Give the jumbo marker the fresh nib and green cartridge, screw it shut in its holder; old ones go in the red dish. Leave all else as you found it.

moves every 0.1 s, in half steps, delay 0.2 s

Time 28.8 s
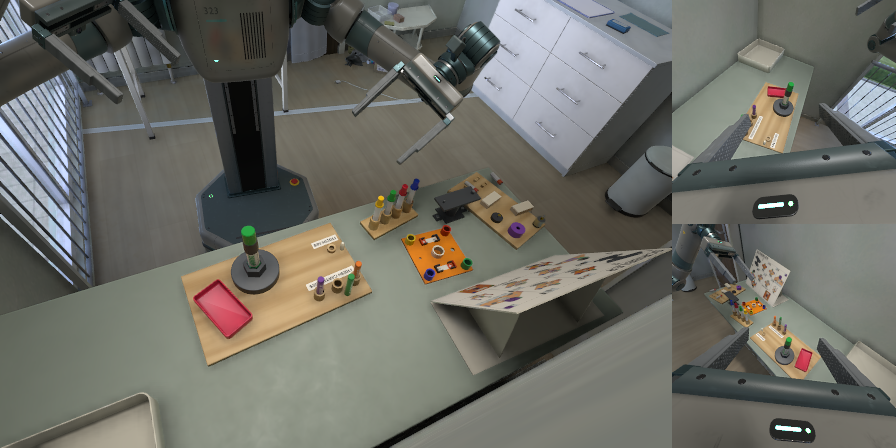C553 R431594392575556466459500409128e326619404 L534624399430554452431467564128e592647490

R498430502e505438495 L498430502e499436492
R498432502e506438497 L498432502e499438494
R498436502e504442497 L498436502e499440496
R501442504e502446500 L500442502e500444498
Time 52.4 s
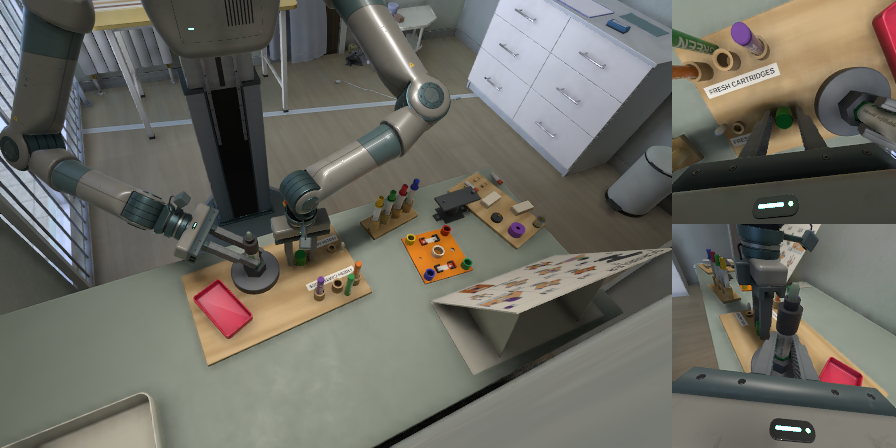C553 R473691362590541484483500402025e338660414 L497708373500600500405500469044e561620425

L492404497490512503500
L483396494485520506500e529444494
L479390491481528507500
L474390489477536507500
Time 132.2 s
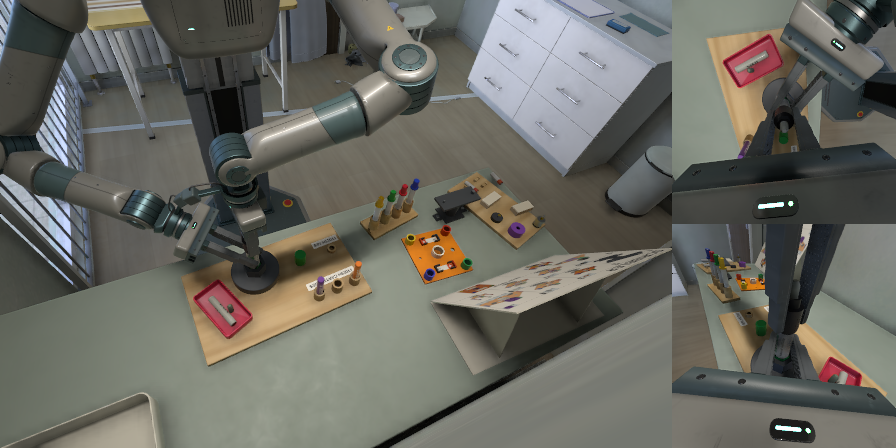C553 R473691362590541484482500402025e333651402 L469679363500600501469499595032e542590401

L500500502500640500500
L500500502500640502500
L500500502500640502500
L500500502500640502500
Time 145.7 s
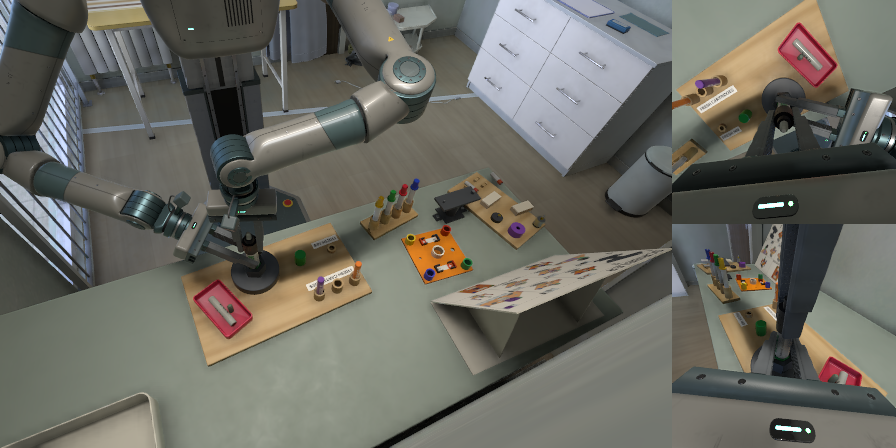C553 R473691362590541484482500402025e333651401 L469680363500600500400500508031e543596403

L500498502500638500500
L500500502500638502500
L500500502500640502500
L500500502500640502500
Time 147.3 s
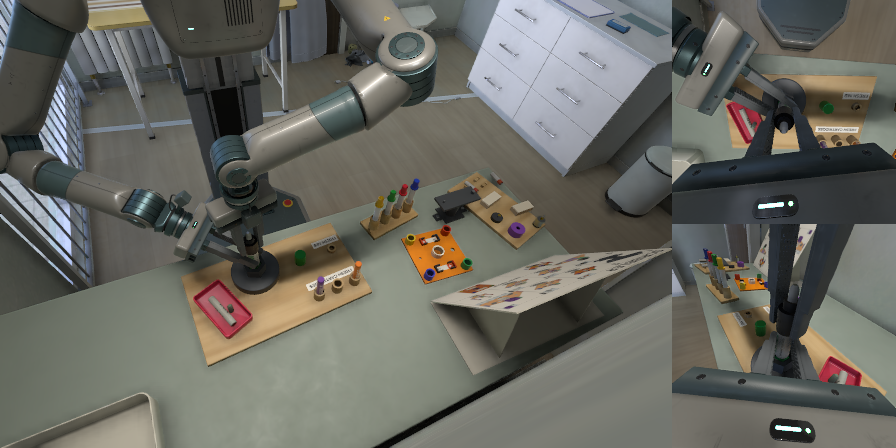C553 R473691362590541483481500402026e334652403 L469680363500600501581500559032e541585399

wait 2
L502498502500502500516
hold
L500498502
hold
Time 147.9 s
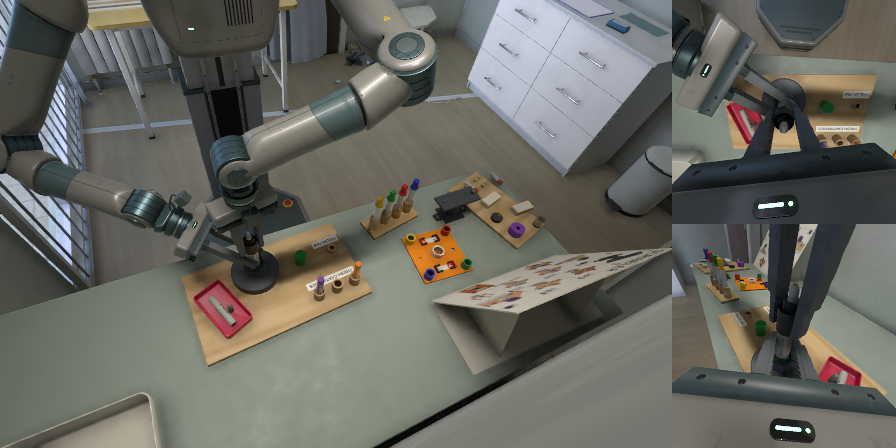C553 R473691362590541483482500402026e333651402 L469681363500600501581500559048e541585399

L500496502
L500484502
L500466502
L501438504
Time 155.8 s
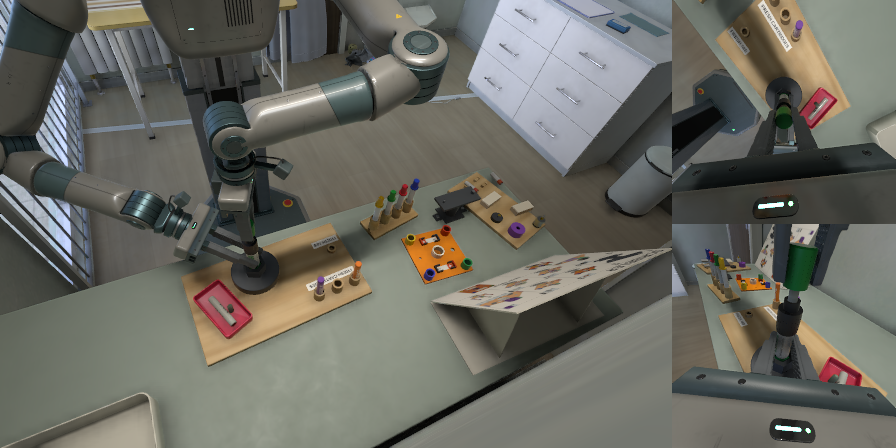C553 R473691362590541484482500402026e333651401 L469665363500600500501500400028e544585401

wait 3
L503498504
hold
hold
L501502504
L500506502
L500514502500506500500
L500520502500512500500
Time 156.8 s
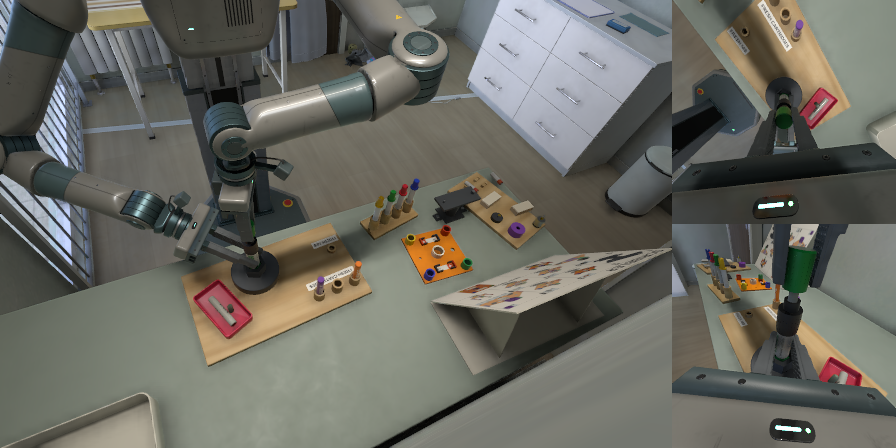C553 R473691362590541484482500402026e333651401 L469665363500600500501500400028e544586401

L500522502500520500500
L500522502500526500500
L500516502500526500500
L501512504500522500500
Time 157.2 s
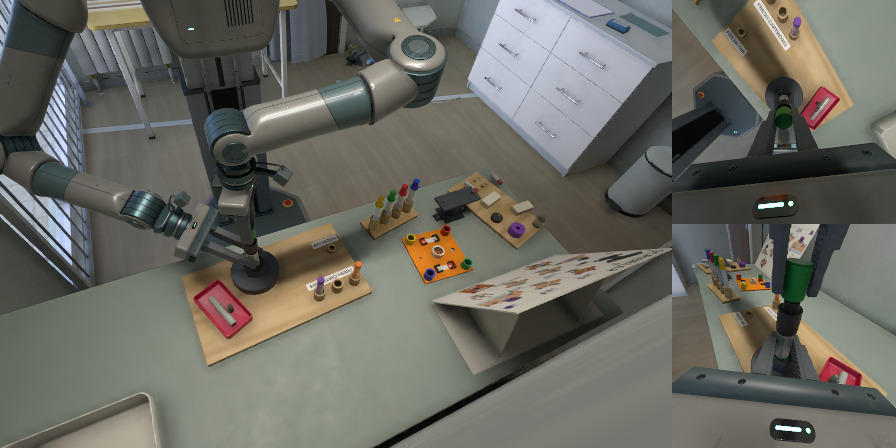C553 R473691362590541484482500402026e333651401 L469668363500600500494500400028e544588401

L501506504498514500500
L501502504
hold
hold
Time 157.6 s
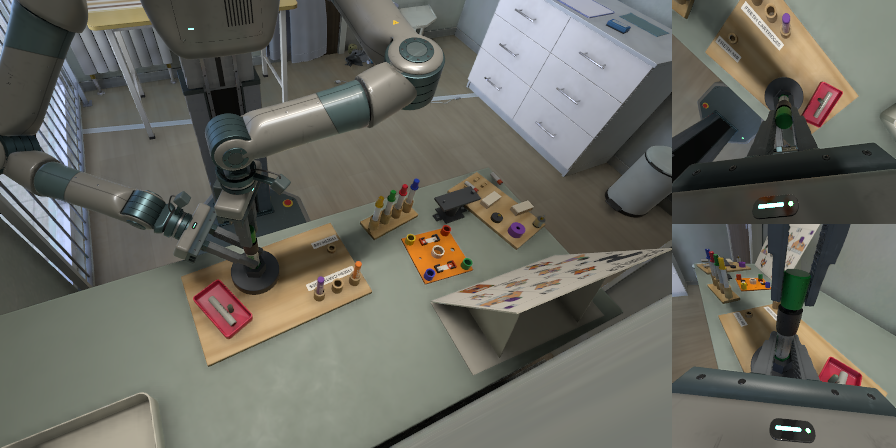C553 R473691362590541484482500402026e333651402 L469670363500600500482500402028e544588401

L500502502500546502500
L500502502500592502500
L500504502500630500500
L501504504500644500500
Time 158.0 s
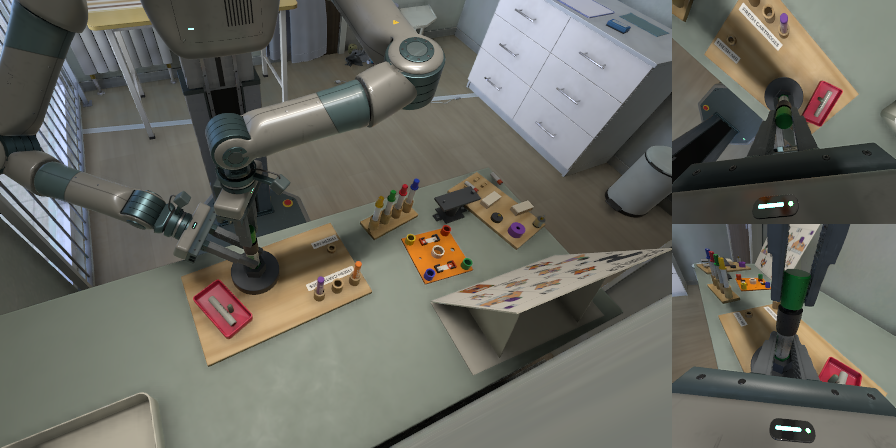C553 R473691362590541484482500402026e333651401 L469670363500600500464500407028e544587401

L501504504500648500500e497482496
L501504504500650502500
L501504504500650500500
L501504504500650500500
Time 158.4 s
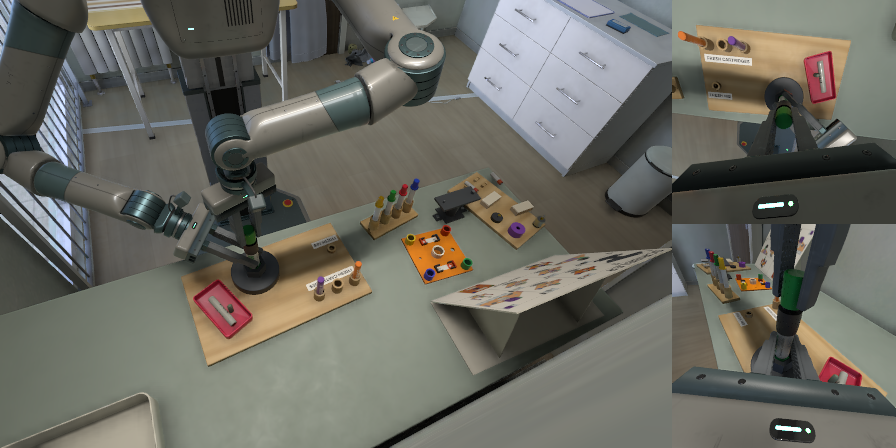C553 R473691362590541484482500402026e333651401 L469670363500600500413500451028e543584401

L501504504500650500500
L503504504502650500500
L503504504502650500500
L503504504502650500500
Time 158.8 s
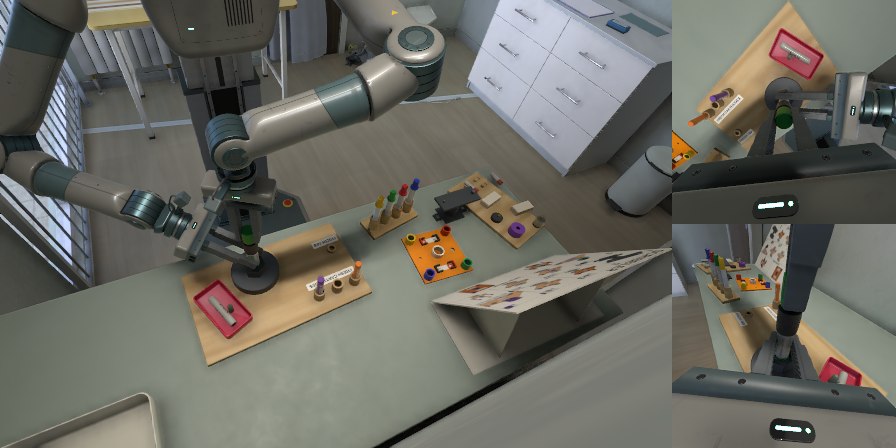C553 R473691362590541484482500402026e333651401 L469670363500600500405500531028e543582400

L503504504500650500500e496486497
L503504504500650500500
L503504504500650500500
L503504504500650498500
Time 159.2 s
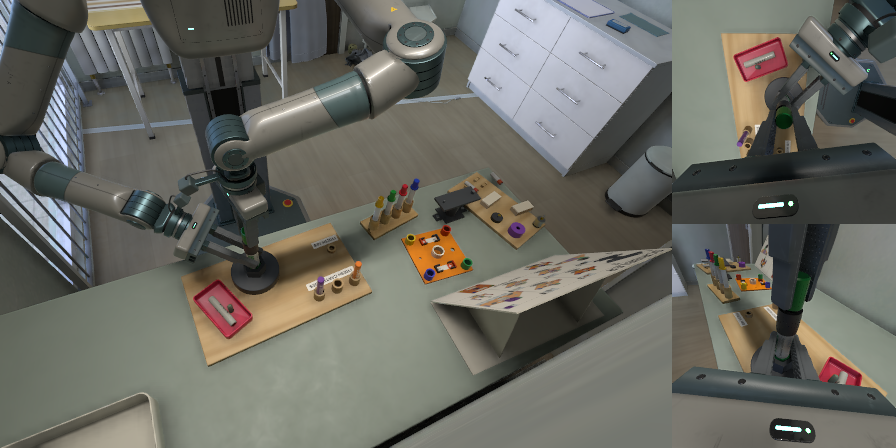C553 R473691362590541484482500402026e333651401 L469670363500600500459500591028e542580400

L503504504500650498500
L503504504500650498500
L503504504500650498500
L502504502500650500500
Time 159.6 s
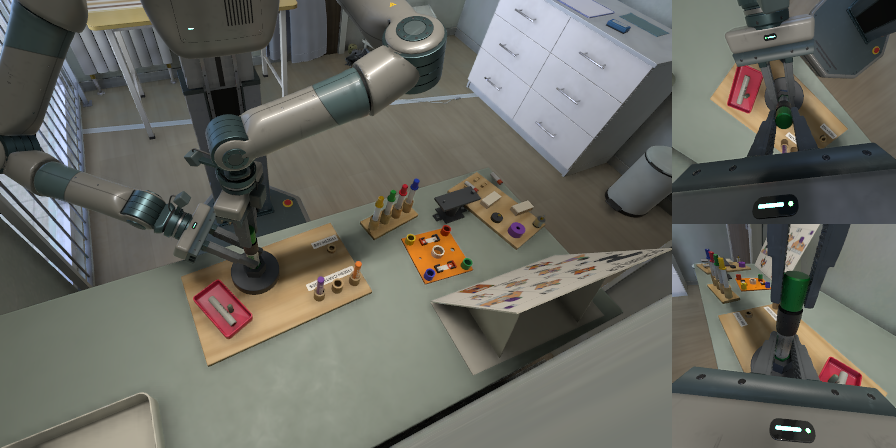C553 R473691362590541483482500402026e333651402 L469670363500600500539500592028e542578399

L502504502500650500500
L502504502500650500500e498490498
L502504502498652498500
L502504502498652500500
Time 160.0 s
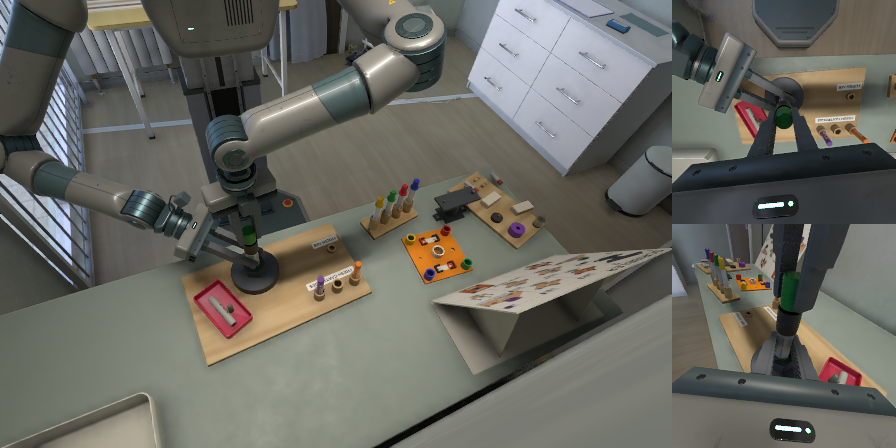C553 R473691362590541483482500402026e333651401 L469670363500600500594500534028e542577399

L502504502498650500500
L502504502498642500500
L502504502498604500500
L500504502498560500500
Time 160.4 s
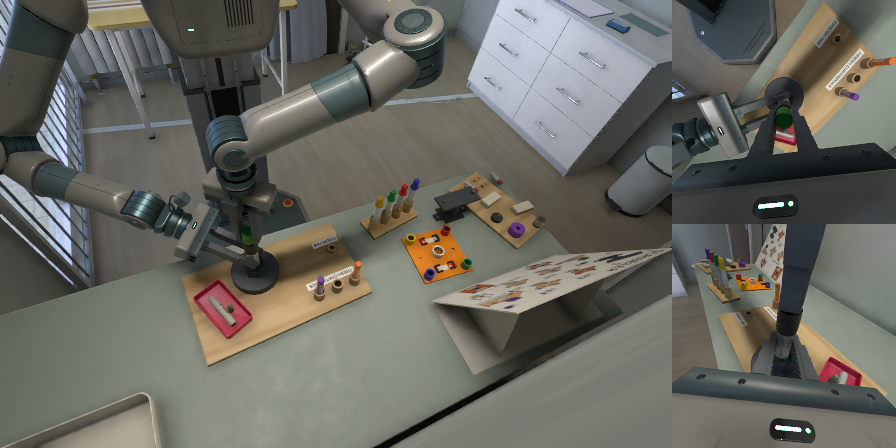C553 R473691362590541484482500402026e333652401 L469671363500600500583500445028e541576399

hold
hold
hold
hold
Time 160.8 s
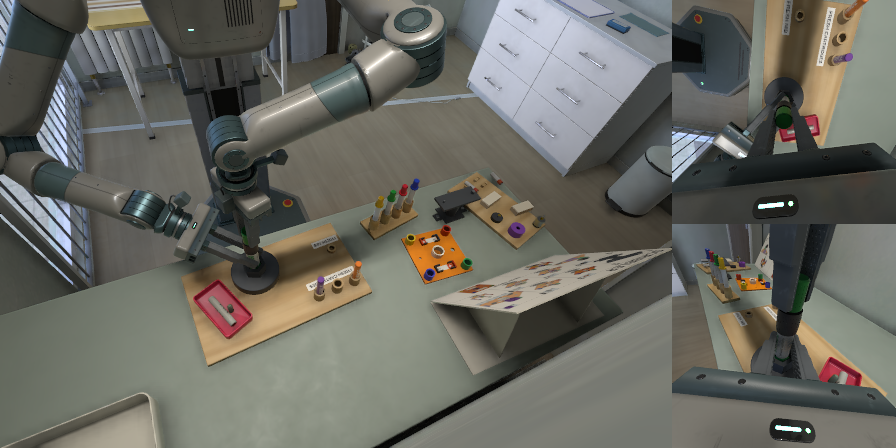C553 R473691362590541483482500402026e333652401 L469671363500600500566500425028e541575399

L500498502500500500500
hold
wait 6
L500498502500500500511
hold
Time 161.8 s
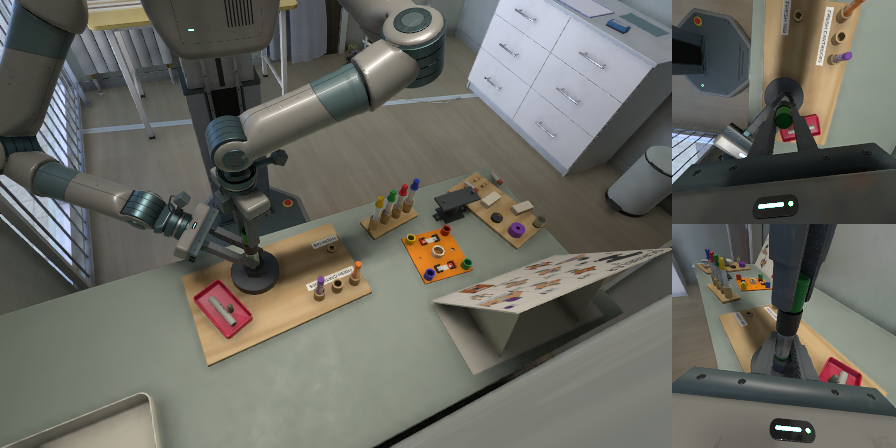C553 R473691362590541484482500402026e333652401 L469671363500600500566500425028e541575399

hold
hold
L503498504498490500500
L503502504498452500500
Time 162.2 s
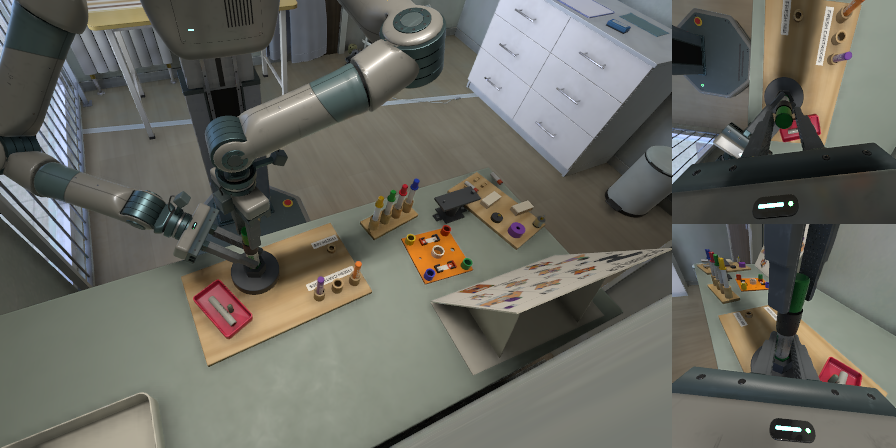C553 R473691362590541484482500402026e333652401 L469671363500600501566500425039e541575399

L503504504498412500500
L501504504500380500500
L500500502500366500500
L502500502500360500500
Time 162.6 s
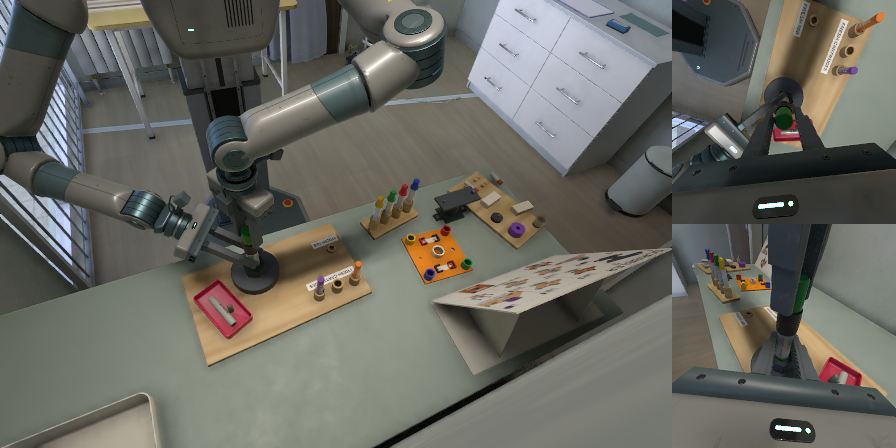C553 R473691362590541484482500402026e333652401 L469671363500600500589500454039e541576399

L502498502500360500500
L503498504500360500500e502510502
L501498504498360500500
L501498504498360500500
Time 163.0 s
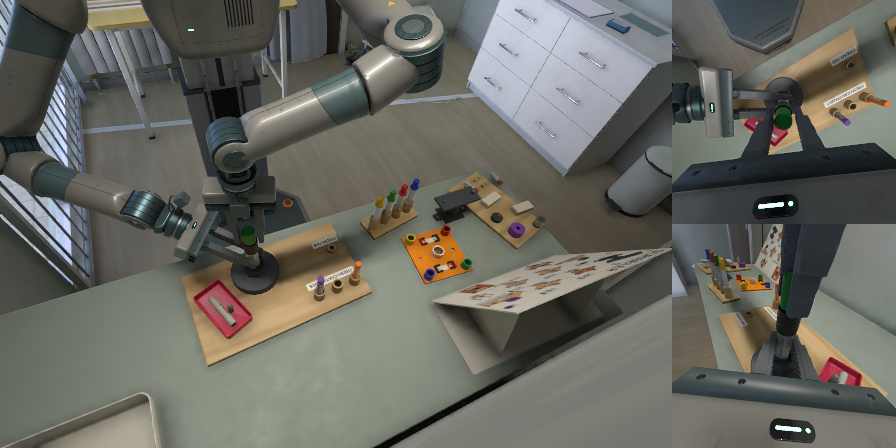C553 R473691362590541484482500402026e333652401 L469671363500600500596500529039e542578399

L501498504500360500500
L502498502500360500500e500506500
L502500502500360500500
L500500502500360500500
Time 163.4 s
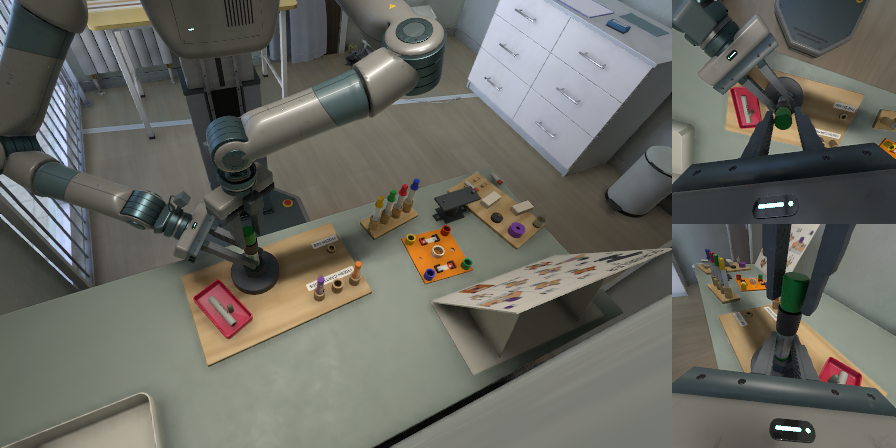C553 R473691362590541484482500402026e333652401 L469671363500600500547500588039e542580400

L501498504500358500500
L501498504500358500500
L503498504500360500500
L503498504500360500500
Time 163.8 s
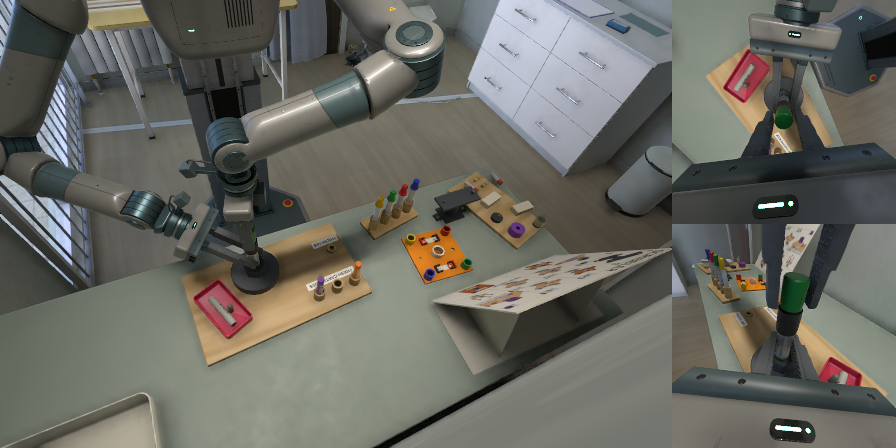C553 R473691362590541484482500402026e333652401 L469671363500600501462499593039e542581400

L502498502498360500500
L500498502498360500500
L500498502500360500500
L501498504500360500500e500512502
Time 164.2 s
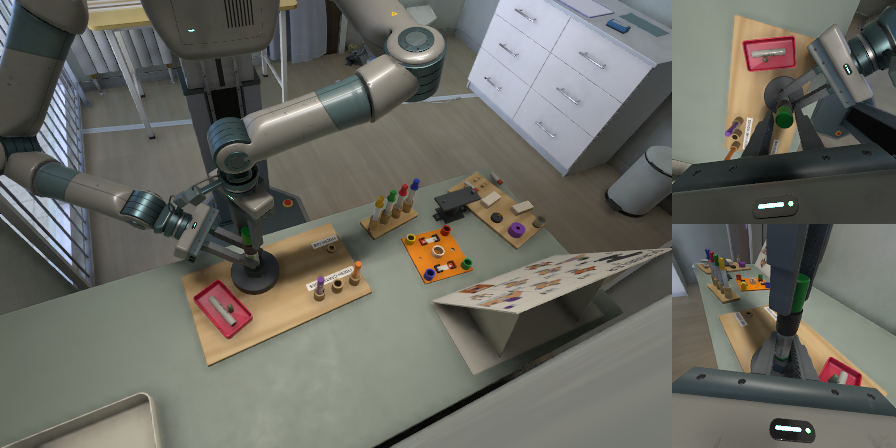C553 R473691362590541484482500402026e333652401 L470671363500600500412500548039e543584401

L500498502500370500500
L500498502500406500500
hold
hold
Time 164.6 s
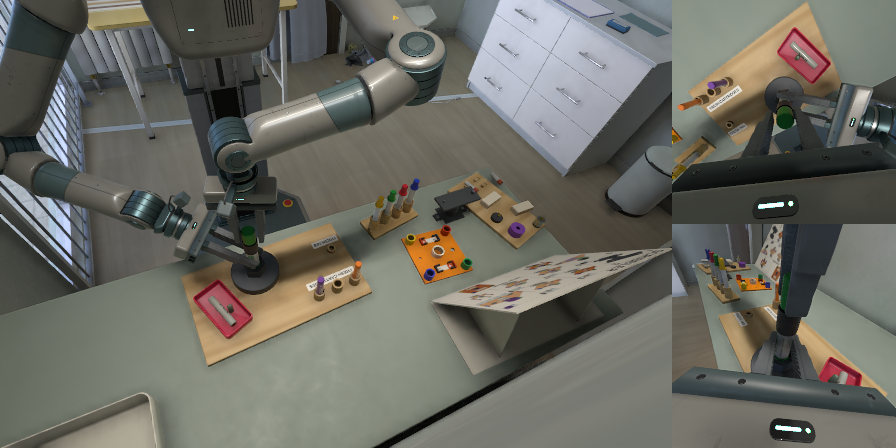C553 R473691362590541484482500402026e333652401 L470671363499600500402499479039e544586401

L500498502500496498461
hold
hold
L503498504500500500500
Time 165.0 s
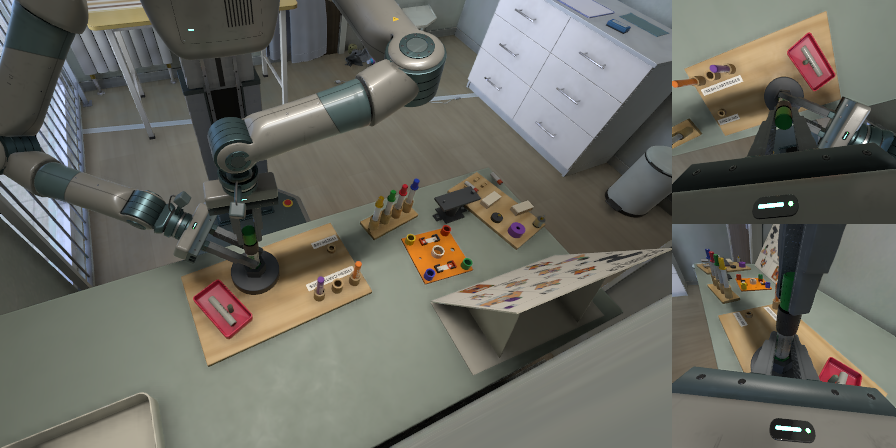C553 R473691362590541484482500402026e333652402 L469671363500600500404500471028e543586401

L503498504500510500492
L503498504500546500500
L503498504500588500500
L503498504500618500500
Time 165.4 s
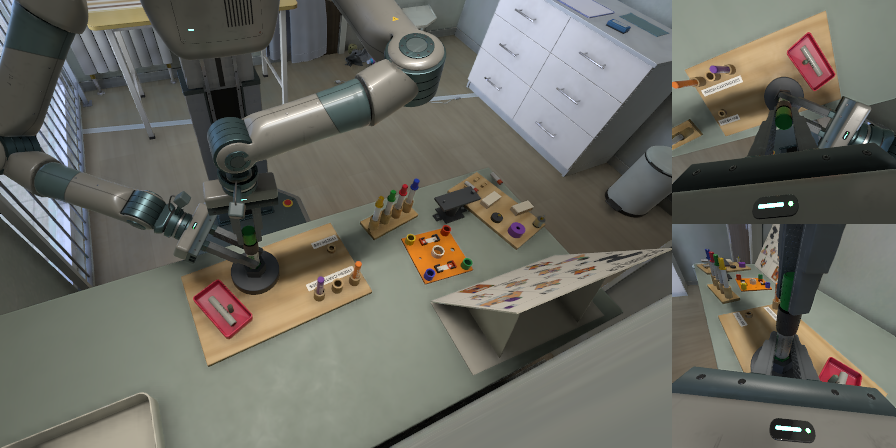C553 R473691362590541483482500402026e333652402 L469671363499600500403500477028e544586401

L503500504500632500500
L503500504500636500500
L503498504500638498500
L503498504500636498500e493482495
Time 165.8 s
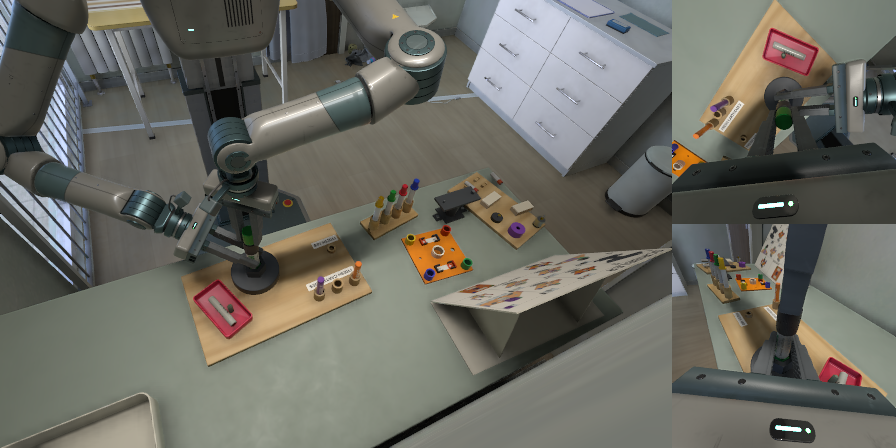C553 R473691362590541483482500402026e333652402 L470671363499600500410499543028e543584401

L503498504500636498500
L503498504500636500500
L503498504500638500500
L503498504500638500500
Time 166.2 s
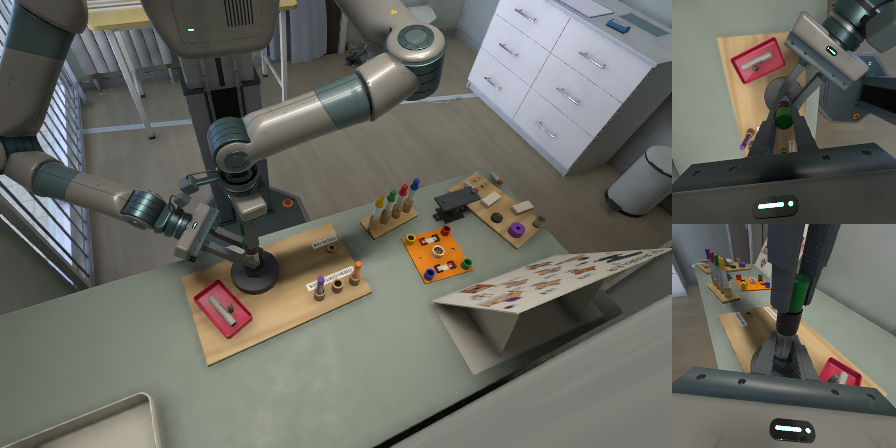C553 R473691362590541483482500402026e333652402 L469671363500600500464500593028e543582400

L503498504500638498500
L503498504500638498500
L503498504502638498500
L503498504502636498500e491488495
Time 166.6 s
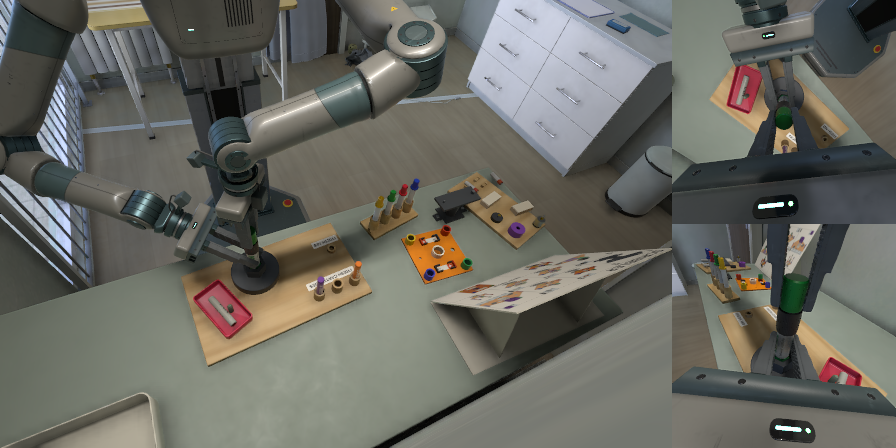C553 R473691362590541483482500402026e333652402 L470672363500600499539501592028e543580400

L503500504502636498500
L503498504500636498500
L503498504500638498500
L503498504500638498500
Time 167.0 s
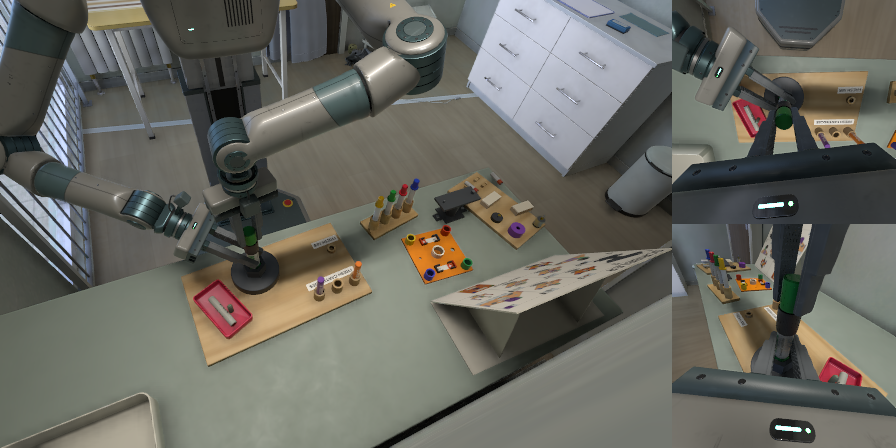C553 R473691362590541484482500402026e333652402 L469672363500600500592500540028e542579400

L503498504500634498500
L503498504500620498500
L503498504500606498500
L503498504500594498500e491488495
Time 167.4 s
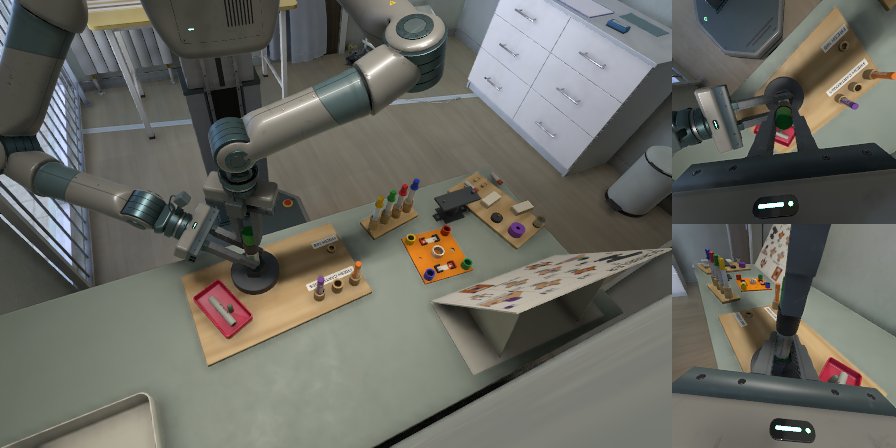C553 R473691362590541483482500402026e333652402 L469672363499600499592500461028e542578399

R498498502500500500500 L503498504500584498500
L502498502500560498500
hold
hold
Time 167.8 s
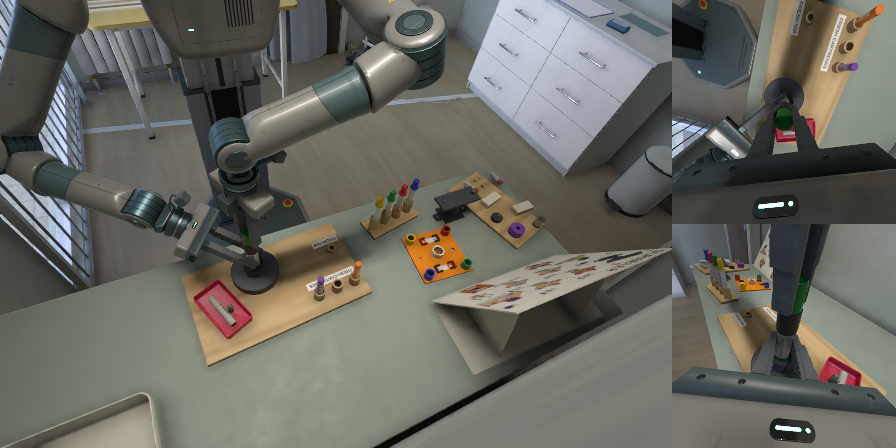C553 R473691362590540482481501402026e333653403 L470672363500600500568500427028e542576399

hold
hold
L502498502500502500511
hold
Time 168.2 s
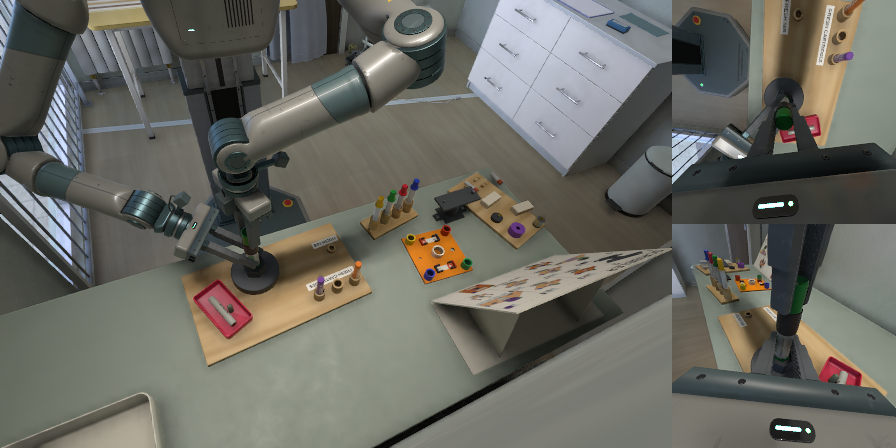C553 R473691362590540483481501402026e333653402 L470672363500600500566500425028e541576399

hold
R500498502 L501498504
hold
L501498504498474500500
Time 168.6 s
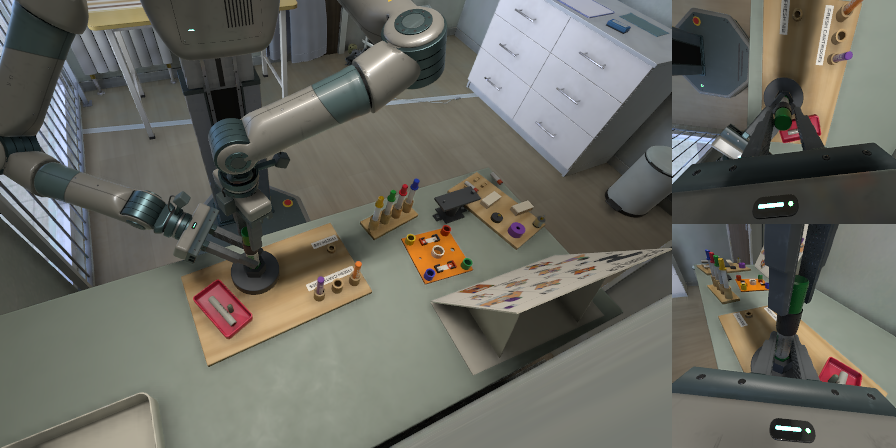C553 R473691362590540483482500402026e333652402 L470672363500600500565500424039e541576399

L500498502500432498500
L500498502500392500500
L500498502500370500500
L501498504500390500500
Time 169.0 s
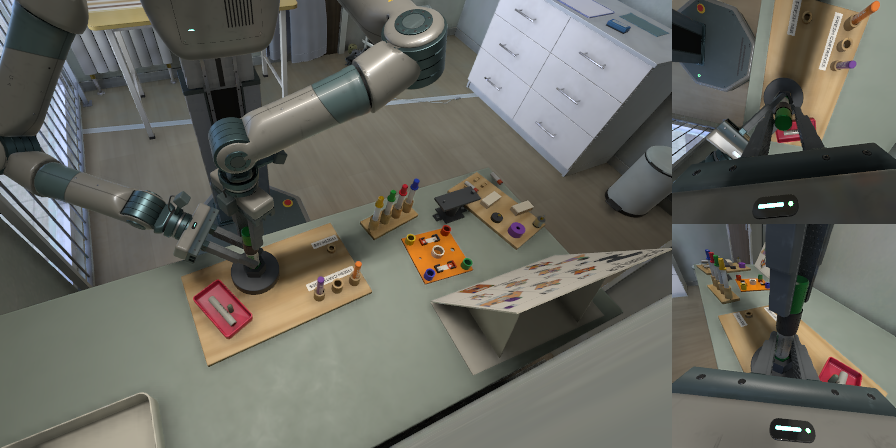C553 R473691362590540483482500402026e333652402 L470672363500600500584500445039e541576399

L501498504500430500500
L501498504500468500500
L500498502500490500461
hold
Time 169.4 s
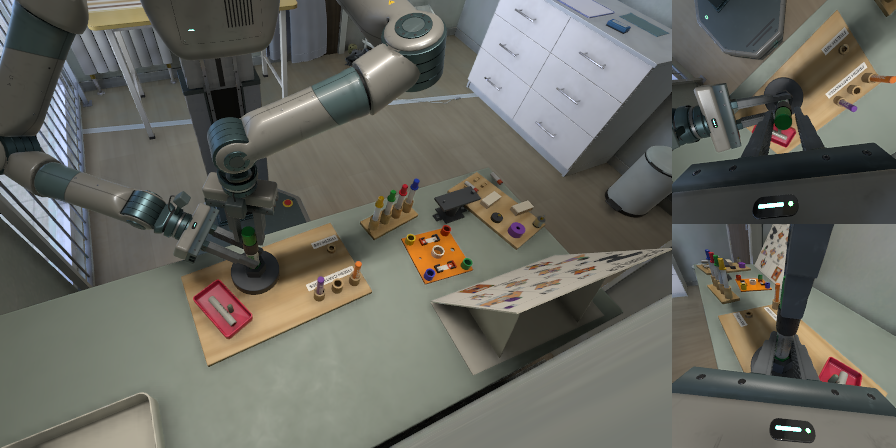C553 R473691362590540483482500402026e333652402 L470672363500600500600500491039e542577399

hold
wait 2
L503500504500520500500
L503500504498552500500
L503500504500580500500
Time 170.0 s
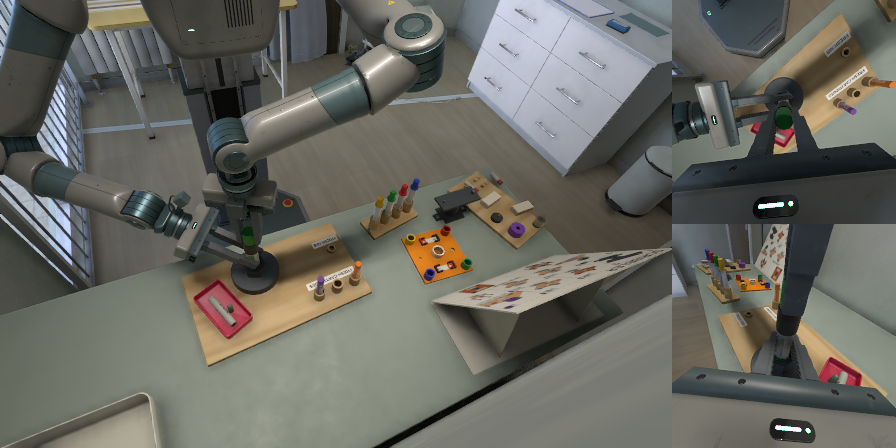C553 R473691362590540483482500402026e333652402 L469672363500600500600500492028e542577399

L503500504500594498500
L502500502500594498500
L502500502500590498500
L503500504500574500500
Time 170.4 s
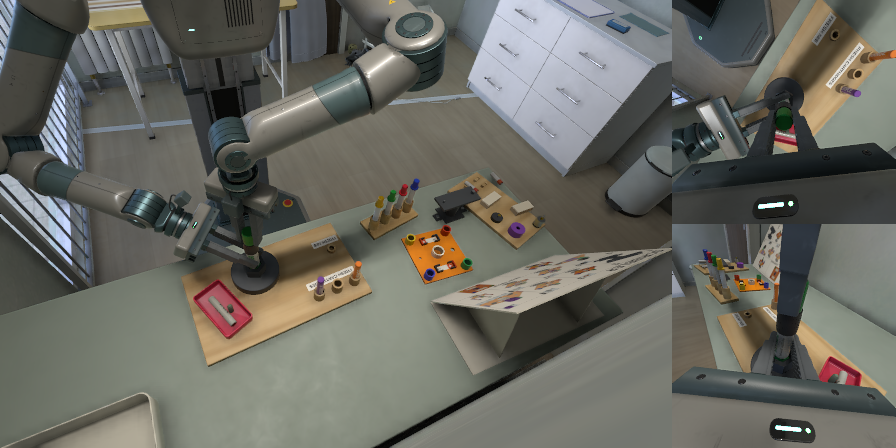C553 R473691362590540483481500402026e333653403 L469672363500600500589500454028e542577399

hold
L502500502500524500500
hold
hold
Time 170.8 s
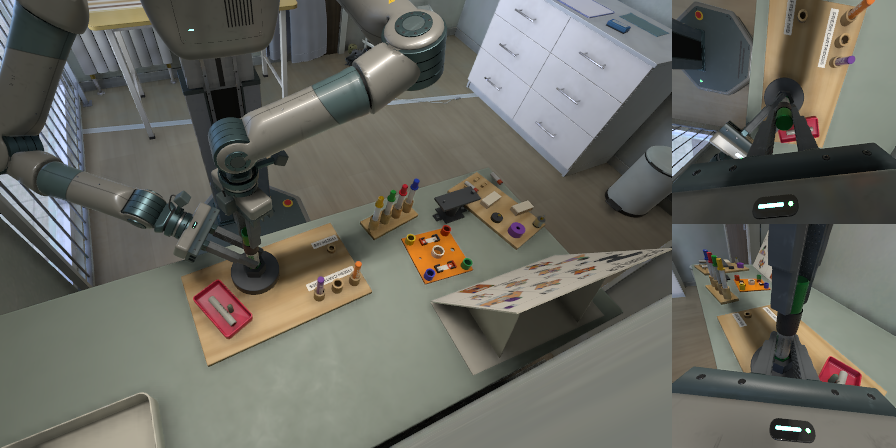C553 R473691362590540482481500402026e333653403 L470672363500600500567500426028e542577399

hold
R500498502500498500530 L500500502498502500527
hold
hold
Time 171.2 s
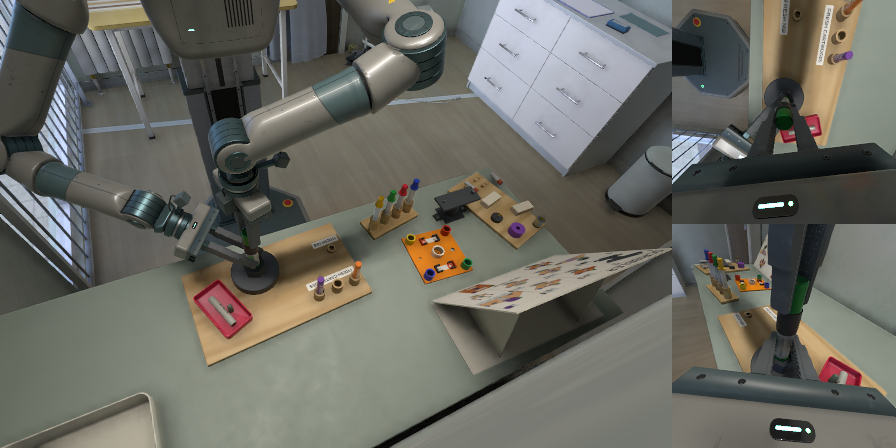C553 R473691362590540483481500402026e333653402 L470672363500600500565500424028e542577399

hold
R499496504 L500494502e494492497
R485490508 L500480502
R467482510 L503462504
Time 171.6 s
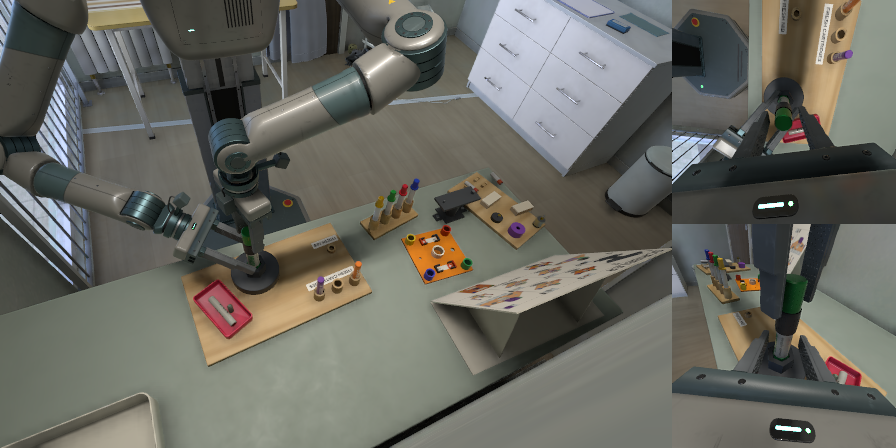C553 R473691362590540483482501402056e333652401 L470672363500600500564500424055e542577399

R440470516 L507436505
R420462519 L515414510
R422462519 L532406516
R438470516 L545412522
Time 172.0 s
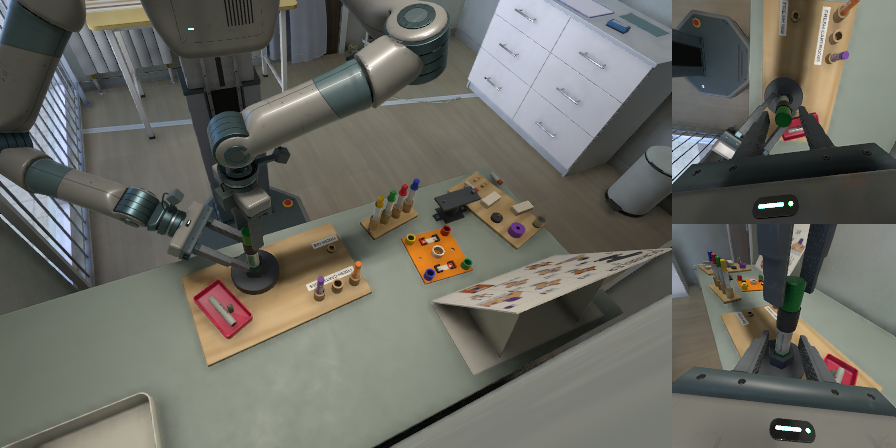C553 R467688363590540483482501402056e325646403 L470666363499600499564500424055e543571400

R465480511 L550432524
L543454520
L528474512
hold
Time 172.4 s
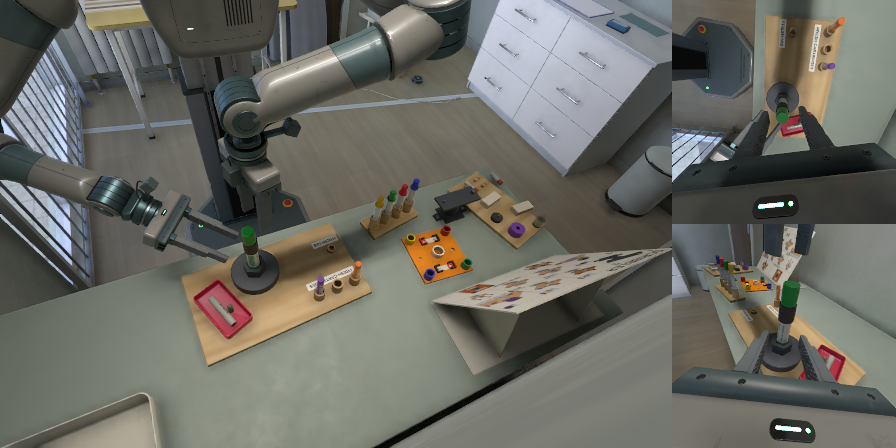C553 R457684365590540483482500402056e318640404 L476653366499600499564500424055e551563404

hold
hold
hold
hold
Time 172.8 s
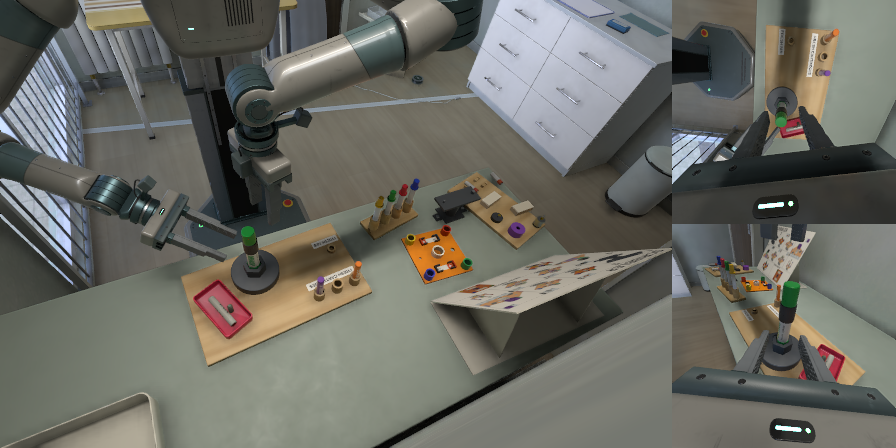C553 R457684365590540484482501402056e317639403 L479651367499600500564500424055e552562405

hold
hold
R503496504
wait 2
R502498502
hold
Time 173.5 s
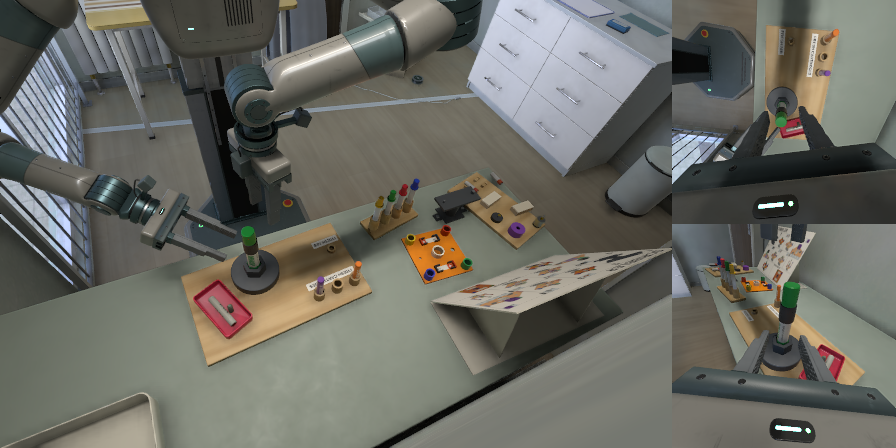C553 R457684365590540484482501402056e317640404 L479651367500600500564500424055e552562405

hold
hold
hold
hold
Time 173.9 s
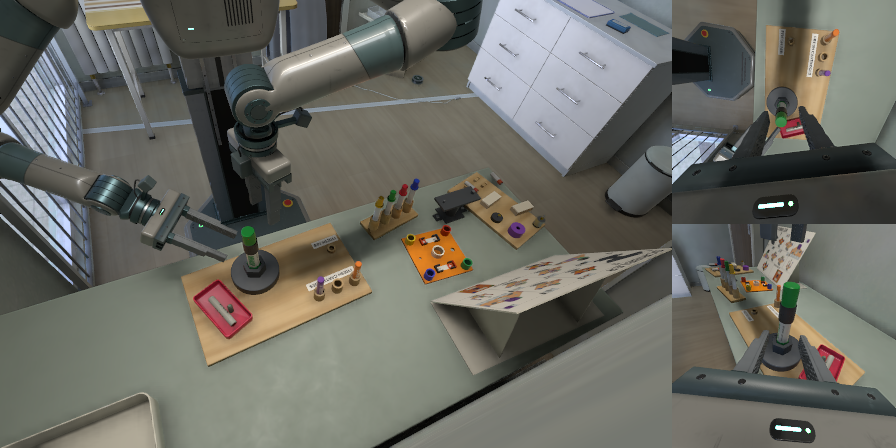C553 R457684365590540484482501402056e318640403 L479651367500600500564500424055e552562405

hold
hold
hold
hold
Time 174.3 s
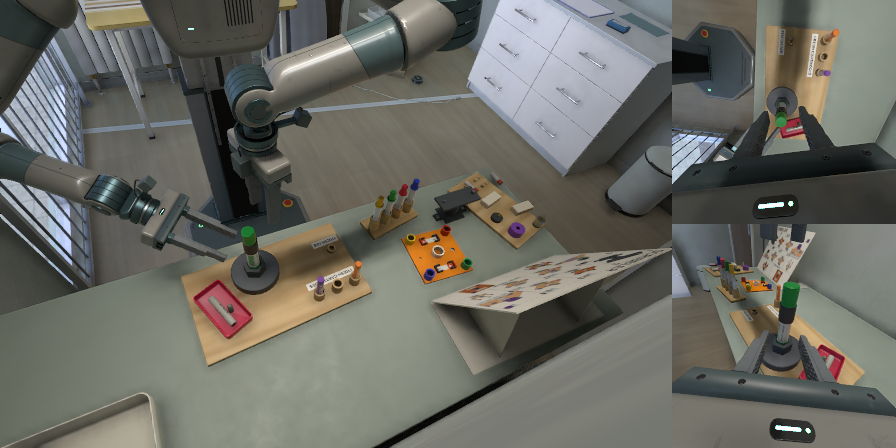C553 R457684365590540484482501402056e318640403 L479651367500600500564500424055e552562405

done
